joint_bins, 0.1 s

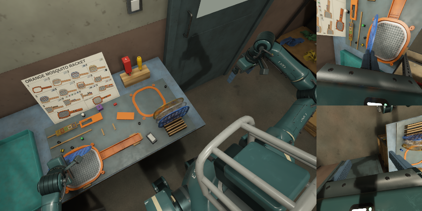R joints 126 74 -99 103 -74 112 -149, 382 -398 325, 0 0 -100, 0 100 0, 110. L joints 85 99 -84 113 -97 62 -75, 422 486 189, 50 0 -86, -86 1 -50, 2. Torso joints 381. Base. Camera 137 214 989, 38 -25 -89, -48 -87 3

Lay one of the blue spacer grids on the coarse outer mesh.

128 128 128 128 128 128 128 255 126 126 126 126 126 124 128 0 128 128 128 128
